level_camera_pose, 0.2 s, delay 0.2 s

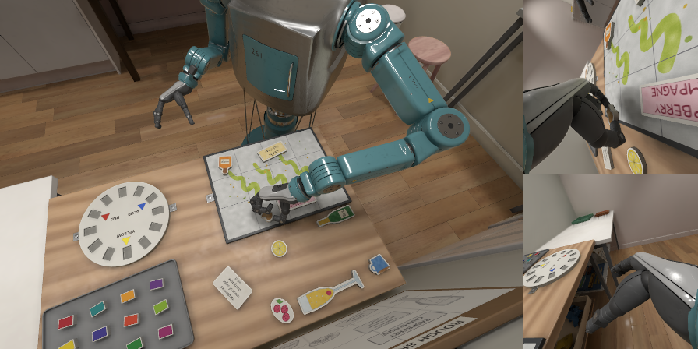R -285 632 522, 10 59 -80, -99 9 -5, 96, tips 15 -12 123, 21 106 124, 4 106 125. L 25 638 192, -21 83 -52, 92 -1 -39, 18, tips 17 -23 107, 17 -68 108, 6 -44 66. Base. Camera 676, 2 89 46, 100 -2 0
R429658381510559420401509495096t500500500i500500500m500500500 L506660298479583448592499461018t500500500i500500500m500500500 B500500500

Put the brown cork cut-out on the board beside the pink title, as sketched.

L504666299487583445597499476014t500499499i501504499
